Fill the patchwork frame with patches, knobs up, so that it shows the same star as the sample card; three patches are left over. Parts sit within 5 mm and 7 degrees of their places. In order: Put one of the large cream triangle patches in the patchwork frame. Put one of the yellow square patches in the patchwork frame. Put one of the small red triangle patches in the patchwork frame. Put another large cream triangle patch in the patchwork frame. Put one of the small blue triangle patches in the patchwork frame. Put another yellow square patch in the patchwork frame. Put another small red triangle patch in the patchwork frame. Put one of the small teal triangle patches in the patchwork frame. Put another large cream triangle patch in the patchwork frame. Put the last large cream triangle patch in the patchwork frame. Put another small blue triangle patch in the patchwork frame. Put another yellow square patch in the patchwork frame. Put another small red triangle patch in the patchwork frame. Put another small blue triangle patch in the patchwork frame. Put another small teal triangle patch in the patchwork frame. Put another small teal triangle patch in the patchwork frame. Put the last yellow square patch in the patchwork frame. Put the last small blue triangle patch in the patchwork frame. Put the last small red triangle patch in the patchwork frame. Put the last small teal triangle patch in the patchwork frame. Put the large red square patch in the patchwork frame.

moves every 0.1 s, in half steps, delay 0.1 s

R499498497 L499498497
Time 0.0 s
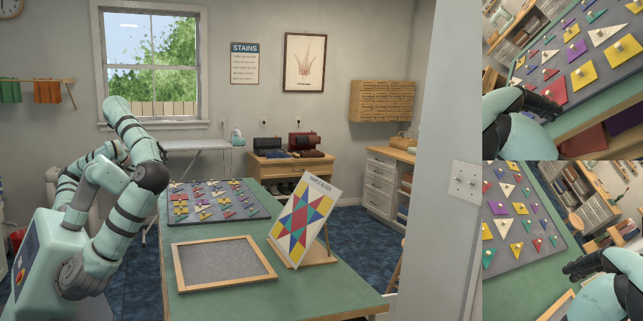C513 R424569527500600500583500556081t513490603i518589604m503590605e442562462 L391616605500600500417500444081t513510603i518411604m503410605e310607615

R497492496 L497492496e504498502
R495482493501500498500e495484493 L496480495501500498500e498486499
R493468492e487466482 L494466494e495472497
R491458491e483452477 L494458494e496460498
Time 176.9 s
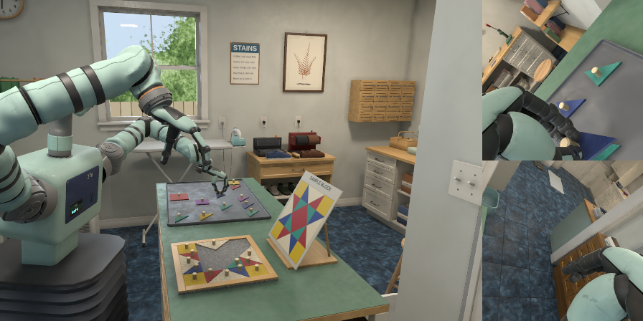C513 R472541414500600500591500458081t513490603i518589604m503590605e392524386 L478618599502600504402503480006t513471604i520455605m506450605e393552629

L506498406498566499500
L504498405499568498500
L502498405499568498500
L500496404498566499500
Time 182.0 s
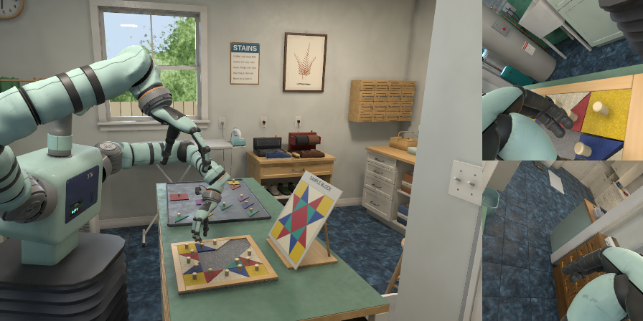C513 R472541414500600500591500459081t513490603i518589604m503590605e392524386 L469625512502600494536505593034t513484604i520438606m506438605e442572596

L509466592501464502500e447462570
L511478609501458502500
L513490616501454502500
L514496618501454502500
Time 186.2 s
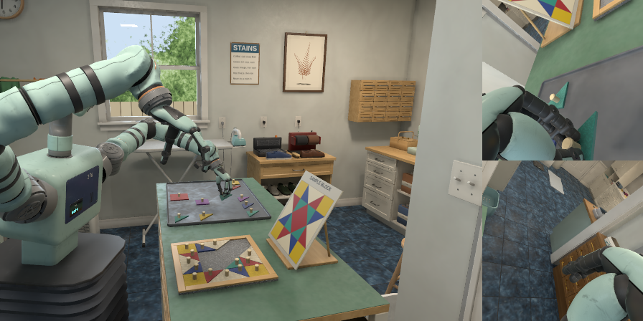C513 R472541414500600500591500458081t513490603i518589604m503590605e392524386 L482622607500600500418500557006t513473604i520455606m506453605e395555629

hold
hold
L497496497
hold
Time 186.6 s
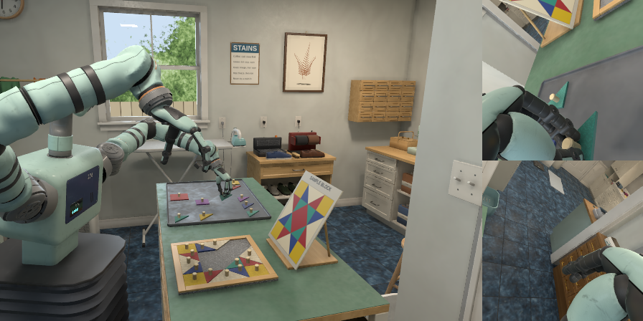C513 R472541414500600500591500459081t513490603i518589604m503590605e392524386 L482622607500600500418500557006t513473604i520455606m506453605e395555629

L499496498
hold
hold
L503490482
L509482461
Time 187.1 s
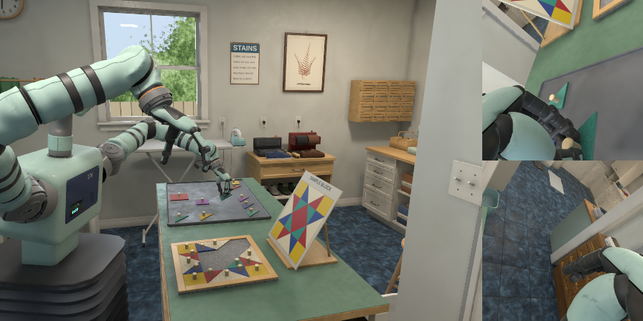C513 R472541414500600500591500459081t513490603i518589604m503590605e392524386 L482622607500600500418500557006t513473604i520455606m506453605e395555629

L518478430
L525480405498498499500
L525486389
L519492383499498498500
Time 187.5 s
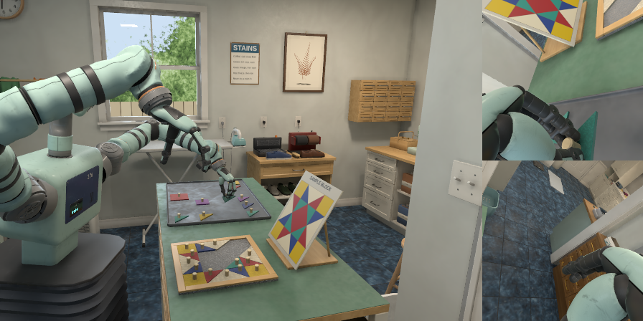C513 R472541414500600500591500458081t513490603i518589604m503590605e392524386 L487618590500600499417500556006t513473604i520455606m506453605e400556628

L513496381497498497500
L506496381e560504471
L498496381
L492496381496500499500
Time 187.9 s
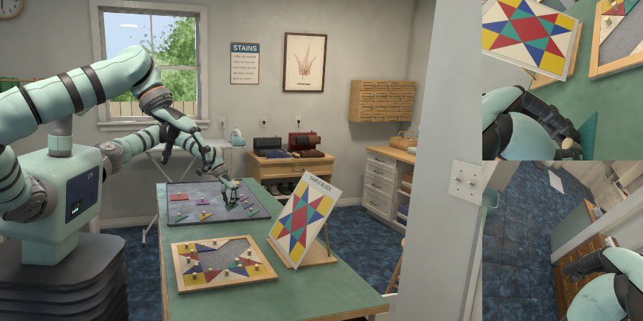C513 R473541414500600500591500458081t513490603i518589604m503590605e392524386 L490618563501600498417502555006t513473604i520455606m506453605e412557623

L486498382496498499500
L481498382
L475496383497498497500
L468496385
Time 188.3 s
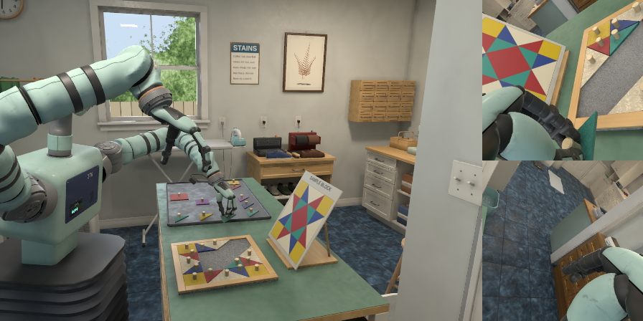C513 R473541414500600500591500458081t513490603i518589604m503590605e392524386 L487618537502600497416503555006t513473604i520455606m506453605e426559614

L461498387e557502437
L456500392496498499500
L452514399
L453528410
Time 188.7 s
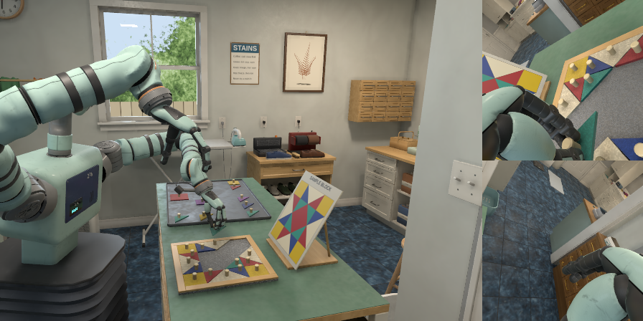C513 R472541414500600500591500459081t513490603i518589604m503590605e392523386 L478619512503600495416505553006t513473604i520455606m506453605e438560600

L464528436498500499500
L477522462
L488512484
hold
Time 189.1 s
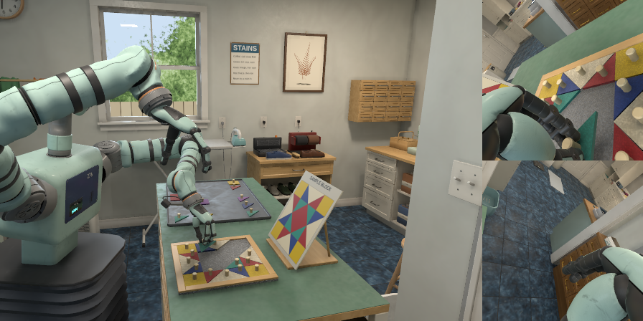C513 R473541414500600500591500459081t513490603i518589604m503590605e392523386 L472625499503600495416505553006t513473604i520455606m506453605e446566588

hold
hold
hold
hold
L499498504
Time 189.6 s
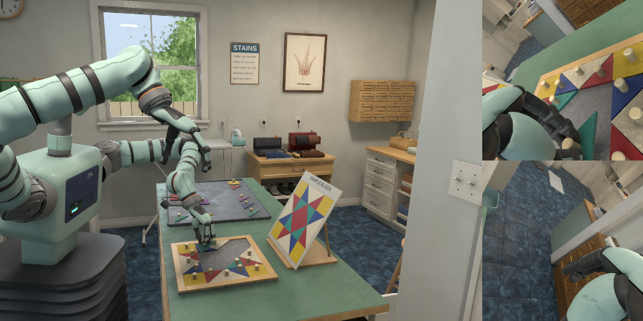C513 R472541414500600500591500458081t513490603i518589604m503590605e392523386 L471625499503600494416506553006t513473604i520455606m506453605e446566587

hold
hold
hold
L498514501501500498500
L498530499502498499500
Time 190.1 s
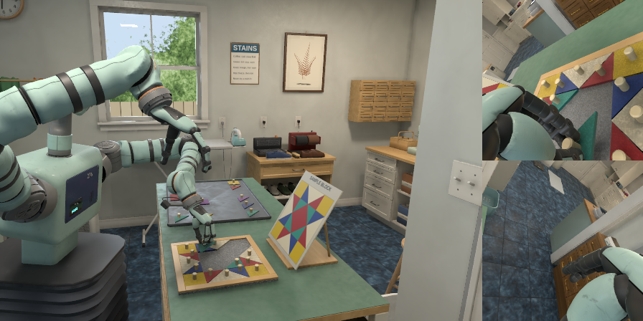C513 R472541414500600500591500459081t513490603i518589604m503590605e392523386 L472625499503600494416506553006t513473604i520455606m506453605e446566587

L500530500502498499500
L499522502
L496510501
L493502502
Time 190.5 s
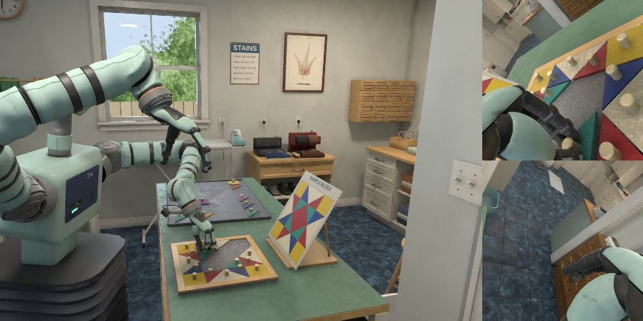C513 R473541414500600500591500459081t513490603i518589604m503590605e392523386 L472632499504600496415506553006t513473604i520455606m506453605e446571586

L495500503
hold
L498498501
hold
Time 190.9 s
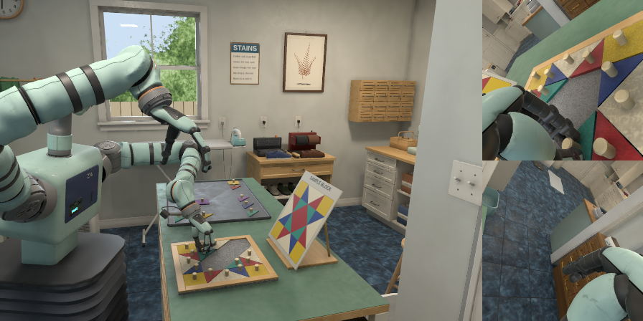C513 R472541414500600500591500459081t513490603i518589604m503590605e392523386 L471633499504600496415506553006t513473604i520455606m506453605e446572586

hold
L498498501t500499500
hold
Lt500501500i500499500m500499500
L498496501t500502500i500498500m500498500
Lt500503500i500497500m500497500
L498494501t500503500i500497500m500497500
Lt500504500i500492500m500495500
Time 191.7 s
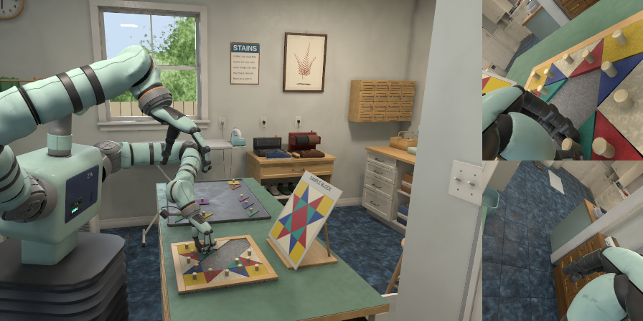C513 R472541414500600500591500459081t513490603i518589604m503590605e392523386 L471633499504600496415506553009t512474604i520454606m506451605e446572586

L498492501t500501500
L499480502
L499468502
L498462501m500499500e500470500
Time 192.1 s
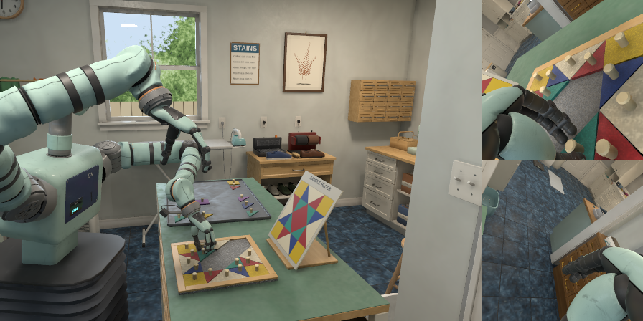C513 R472541414500600500591500459081t513490603i518589604m503590605e392523386 L471631500504600496415506553018t512477604i520446606m506446605e446570587

L498464501
L498476501
hold
hold
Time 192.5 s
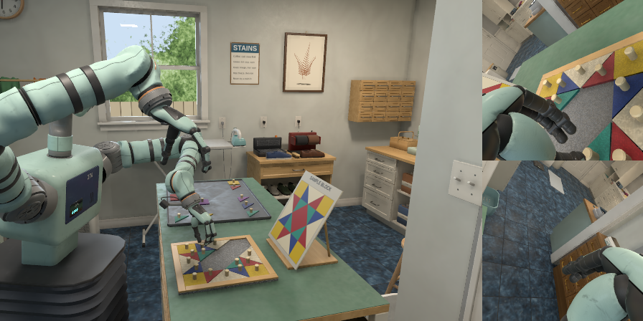C513 R472541414500600500591500458081t513490603i518589604m503590605e392524386 L471624500504600496415506553018t512476604i520445606m506446605e446565587

hold
L498484499t500506500i500494499m500494500
L498464499t500507500i500493499m500492500
L498440501i500493500
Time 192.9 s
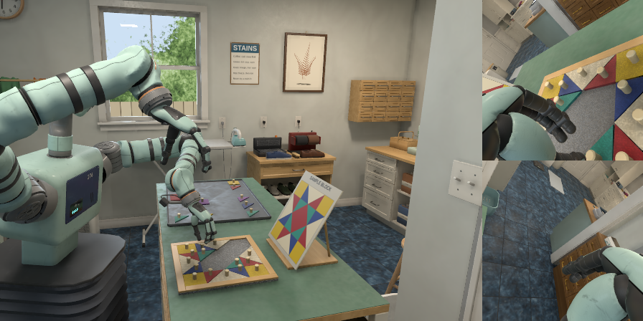C513 R473541414500600500591500459081t513490603i518589604m503590605e392524386 L471622499504600496415506553023t512478604i520443605m506443605e446564587

L498422501
L498432501
L498456501
L499476502
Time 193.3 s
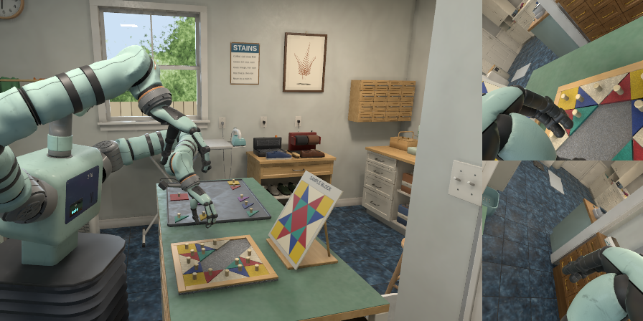C513 R472541414500600500591500458081t513490603i518589604m503590605e392524386 L471608499504600496415506553033t512483604i520438605m506438605e444555588

hold
hold
hold
B500501500
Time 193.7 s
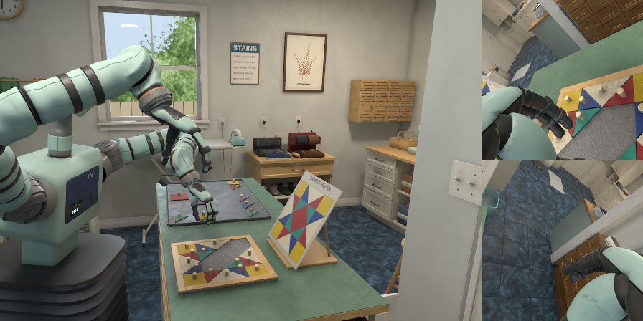C513 R473541414500600500591500459081t513490603i518589604m503590605e392524386 L471607500504600496415506553033t512483604i520438605m506438605e444553588

B497509500
B491522501
L495496511 B485535502
B482544503
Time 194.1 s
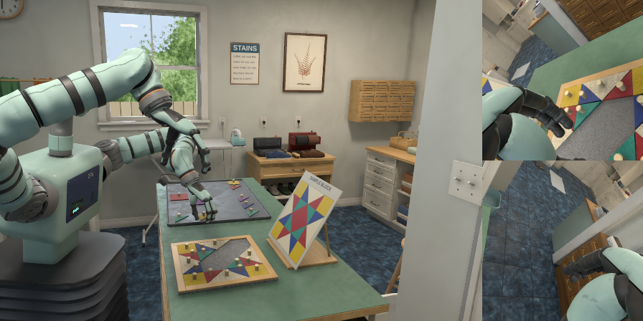C513 R471542418500600501591501459081t513490603i518589604m503590605e391524391 L470607505504600496415505553033t512483604i520438605m506438605e442553593

B482547503
B483543502
B486533502
B493518501
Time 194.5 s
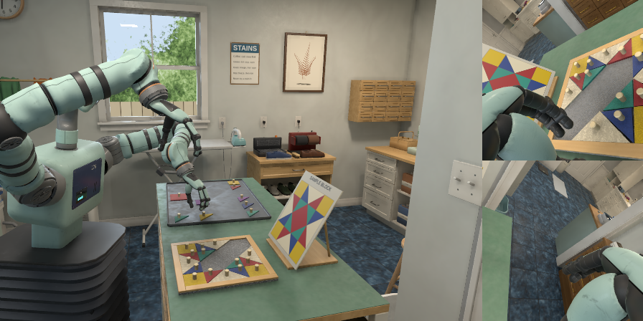C513 R464540444500600499591499459081t513490603i518589604m503590605e385524411 L462606530504600495415506552033t512483604i520438605m506438605e435553614

hold
hold
hold
hold
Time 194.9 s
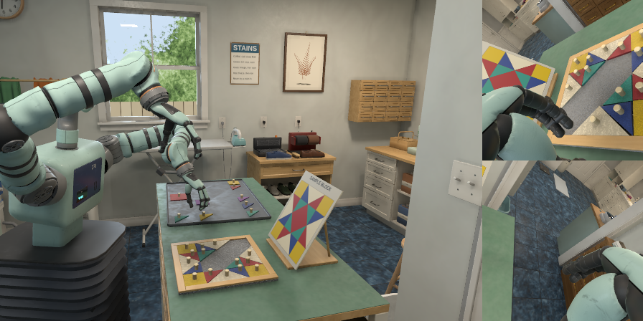C513 R465541443500600501591500459081t513490603i518589604m503590605e384524415 L462607529504600496415505552033t512483604i520438605m506438605e434553618

hold
hold
hold
hold
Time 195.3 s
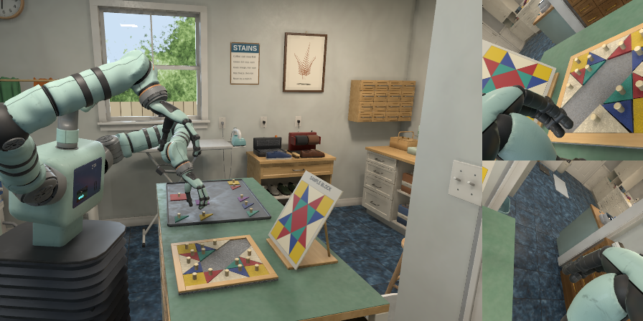C513 R464540445500600500591500460081t513490603i518589604m503590605e384524416 L462607531504600495415506552033t512483604i520438605m506438605e433553618

hold
hold
L501500519500510500500
L505504539500522500500
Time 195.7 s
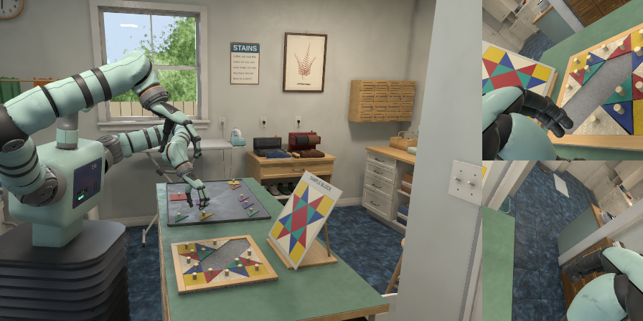C513 R464541444500600501591500459081t513490603i518589604m503590605e384524416 L462607530504600496415506553033t512483604i520438605m506438605e433553618

L508512565501540502500
L509518584501556502500
L501520590502564501500
L489518586502566501500
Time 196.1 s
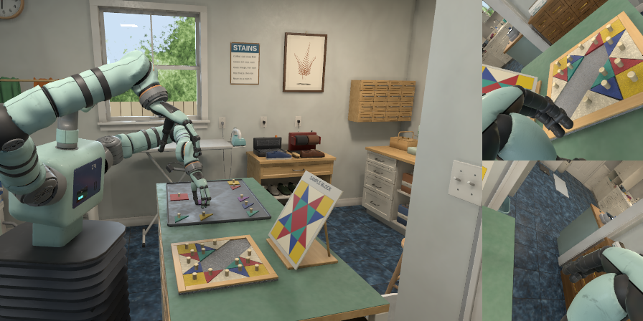C513 R464541444500600500591500460081t513490603i518589604m503590605e384524416 L464610543502600496433504574033t512483604i520438605m506438605e426558632

L477518579502566501500
L463518570502566501500
L448520562504566501500
L437520557504566501500
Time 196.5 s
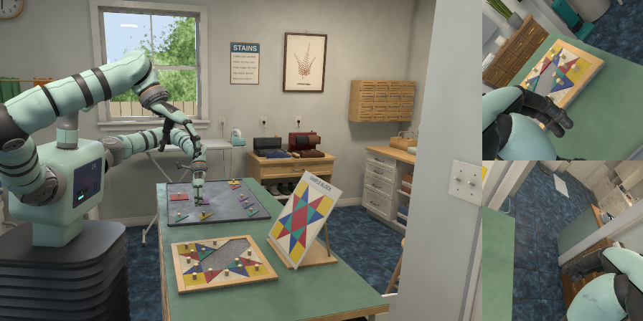C513 R464541445500600500591500459081t513490603i518589604m503590605e384524416 L458615562501600497484503599033t512483604i520438605m506438605e415563645

L427520549504566501500
L421520541504562501500
L433514528504548501500
L454508516501530502500
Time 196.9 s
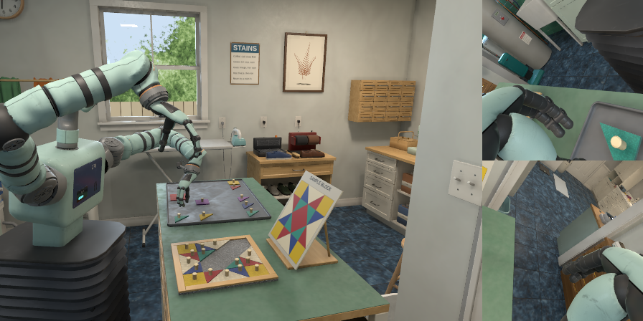C513 R464541445500600500591500459081t513490603i518589604m503590605e384524416 L443620572501600499530500595033t512483604i520438605m506438605e408566650

L476502505501516502500
L491498502
hold
hold
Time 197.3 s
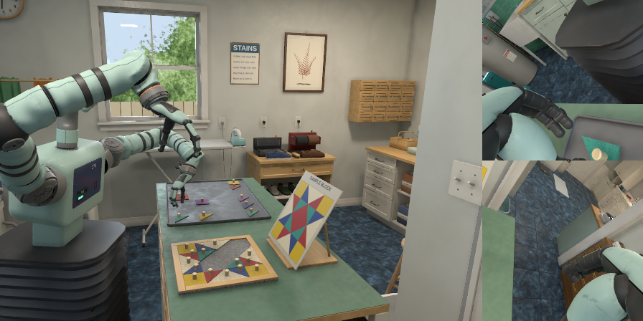C513 R464541445500600500591500459081t513490603i518589604m503590605e384524416 L438621574500600500540500592033t512483604i520438605m506438605e407566651

hold
hold
L496498499
L496498499
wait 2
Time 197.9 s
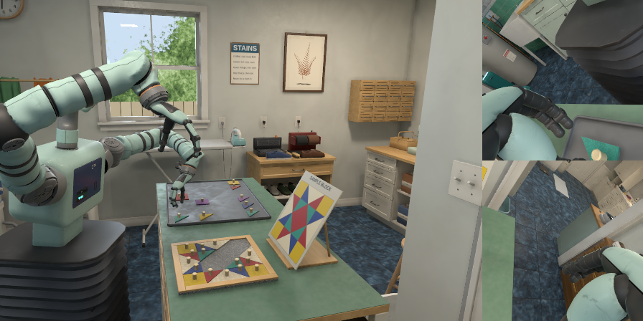C513 R464541445500600500591500459081t513490603i518589604m503590605e384524416 L438621574500600500540500592033t512483604i520438605m506438605e407566651

L498520501t500495500i500505500m500504500
L497542503
L498546501i500505500m500504500
L498538501t500496500i500505500m500504500
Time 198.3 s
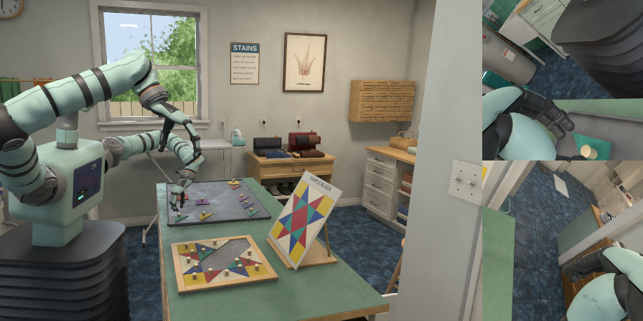C513 R464541445500600500591500459081t513490603i518589604m503590605e384524416 L438627574500600500540500592026t512479604i520442605m506441605e407569651

L498528501i500505500m500504500e505510497
L498518499t500497500i500505500m500504500
Lt500497500i500506500m500504500
Lt500497500i500506500m500504500
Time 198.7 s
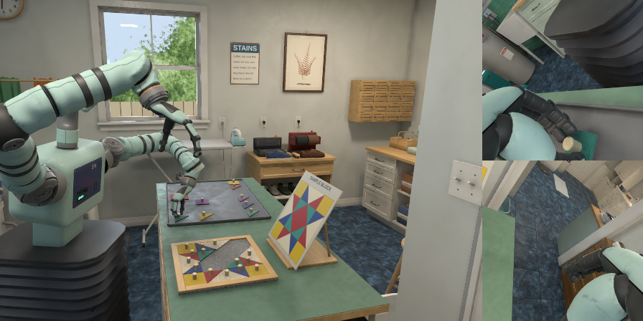C513 R464541445500600500591500459081t513490603i518589604m503590605e384524416 L438633574500600500540500592018t513476604i520447606m506445605e408571651

Lt500497500i500505500m500504500
L498498499t500496500m500505500
Lt500496500m500505500
L498494499t500496500
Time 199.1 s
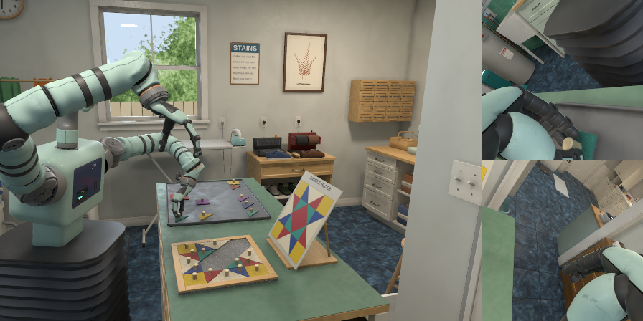C513 R464541445500600500591500459081t513490603i518589604m503590605e384524416 L438633574500600500540500592010t513473604i520452606m506449605e408572651

L498480499t500499500i500501500m499500500
L498462499
L498448501
L498444501t500499500i500503500m500502500
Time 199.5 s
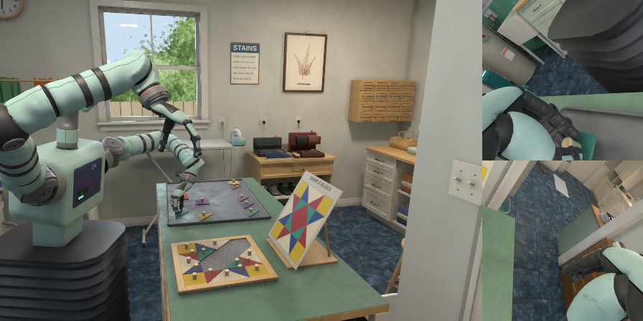C513 R464541445500600500591500459081t513490603i518589604m503590605e384524416 L438628574500600500540500592007t513471604i520453606m505451605e408570651

L498462499
L498486499
Lt500498499
Li500501499
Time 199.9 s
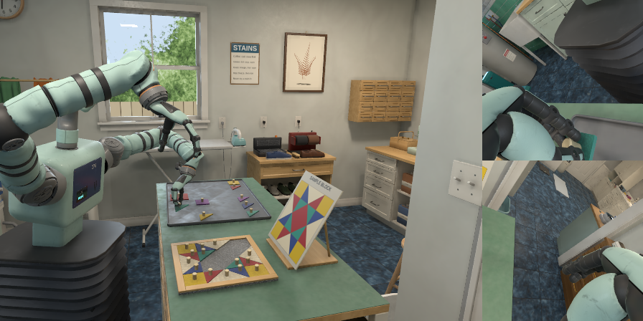C513 R464541445500600500591500459081t513490603i518589604m503590605e384524416 L438622574500600500540500592006t513472605i520455606m505452606e407566651

hold
hold
L505490485500492500500
L513484462500482500500m500501499
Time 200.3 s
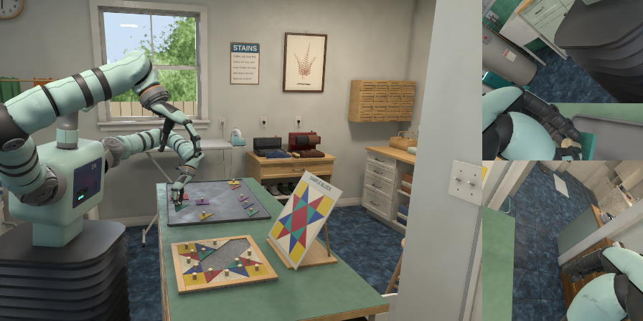C513 R464541445500600500591500459081t513490603i518589604m503590605e384524416 L438622574500600500539500592005t513471604i520455605m505452606e407566651

L527482431498468499500
L538480405496454499500
L542486392496448499500e564496444
L544492386497446497500
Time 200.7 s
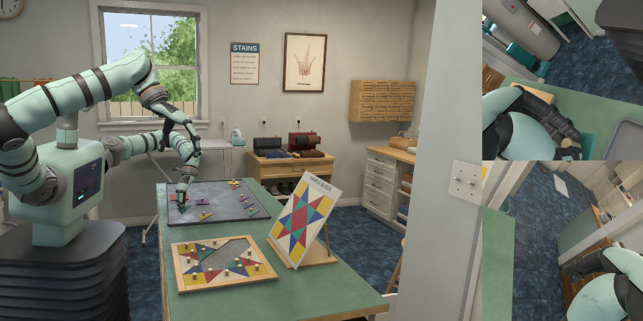C513 R464541445500600500591500459081t513490603i518589604m503590605e384524416 L446618557500600499512501599005t513471604i520455605m505452605e415567645

L545494384497444497500
L543494383495442496500
L543496383495444494500
L545496384497444495500
